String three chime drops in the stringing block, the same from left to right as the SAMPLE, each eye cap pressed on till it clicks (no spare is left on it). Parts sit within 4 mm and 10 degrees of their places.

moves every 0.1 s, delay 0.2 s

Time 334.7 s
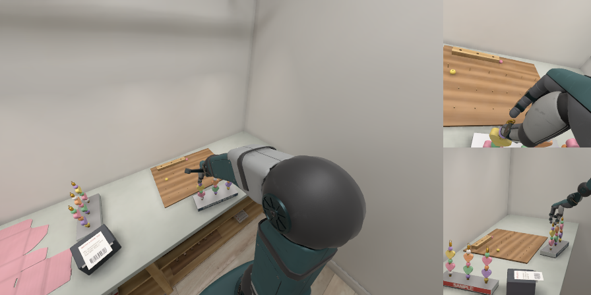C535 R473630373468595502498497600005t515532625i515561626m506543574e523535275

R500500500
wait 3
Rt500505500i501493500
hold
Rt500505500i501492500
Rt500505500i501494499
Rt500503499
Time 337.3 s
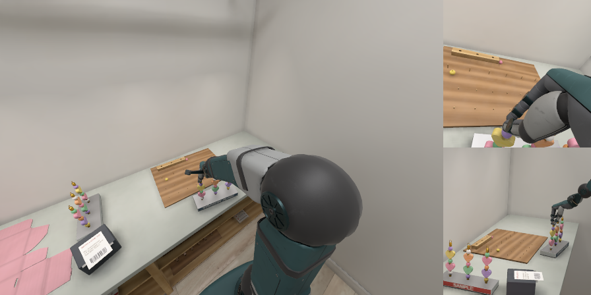C535 R473631373468595503498496600000t516538624i517551625m507545564e523535276

R500493500t501508498
hold
hold
hold
hold
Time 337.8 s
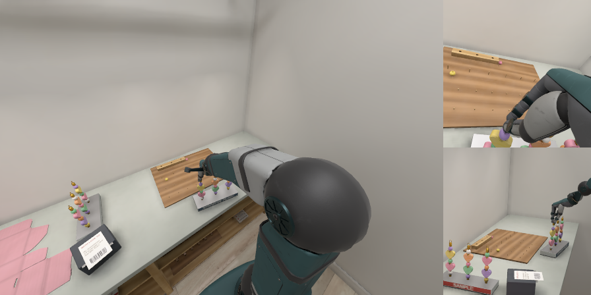C535 R473629373468595502497497600000t515539624i517551625m507546563e524535274

R500503500
R500505500t501506498i501494498
R500505500t500502499i500498499
Rt500499500i500501500
Rt500497500i500503500
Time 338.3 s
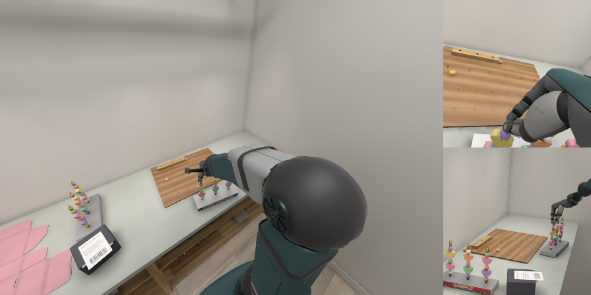C535 R473630373468595502497497600000t515539624i517552626m507546563e524535275

Rt500495500i499505500
Rt500493500i499509500m500498504
Rt500495500m500499504
Rt500499500i499505500m500499507
Ri500501500
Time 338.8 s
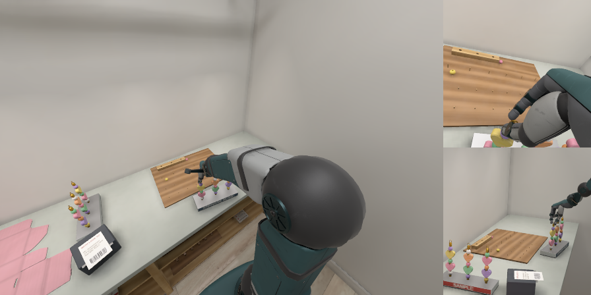C535 R473631373468595502497497600002t515533624i516557625m507545564e523535275

Rm500501504
Rm500500502
Rm500500502
hold
Rm500500502
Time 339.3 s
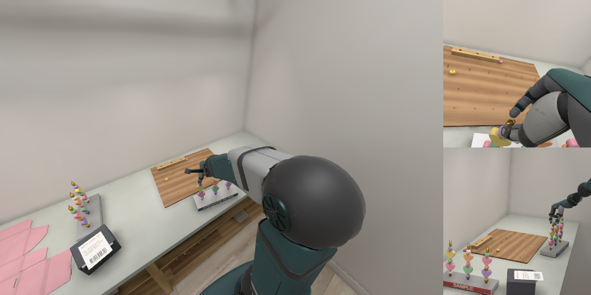C535 R473631373468595502497497600005t515532624i516561625m507544572e523535275

hold
hold
hold
R501499501t500505500i500495500
hold
Rt500505500i500495500
